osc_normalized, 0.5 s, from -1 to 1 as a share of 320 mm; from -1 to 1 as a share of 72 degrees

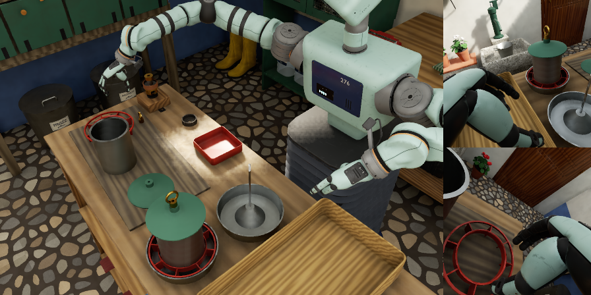R 580 -549 185, -1 0 -100, 89 -45 0, 56, tips 13 5 105, 18 73 105, 3 74 105. L 441 239 257, -1 -57 -82, -100 1 0, 37, tips 13 -5 104, 13 -73 105, 5 -36 63. Base. Camera 976 597 936, -43 -60 -67, -78 62 -5

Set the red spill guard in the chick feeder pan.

[-0.003, 0.001, -0.186, 0.000, 0.000, 0.000, 0.58, 0.000, 0.048, 0.000, 0.000, -0.055, 0.000, 0.000, -0.054, 0.000, 0.000, 0.000, 0.000, 0.000, 0.000, 0.000, 0.57, 0.000, -0.035, -0.004, 0.000, 0.038, -0.004, 0.000, 0.000, -0.004, 0.000, 0.000, 0.000]
